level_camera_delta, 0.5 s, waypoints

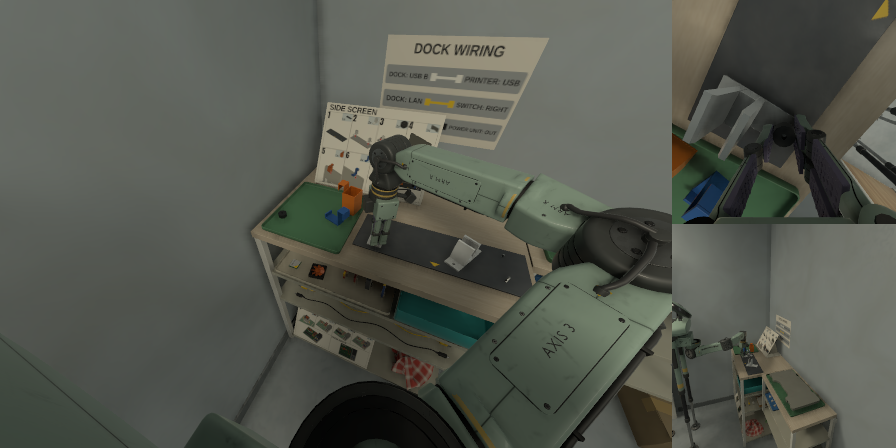R 117 459 454, 0 100 0, 15 0 -99, 25. Base. Head 23 42. Camera 1346, 0 68 74, 100 0 0

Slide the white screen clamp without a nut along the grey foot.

R500500500500499501515 B500500500
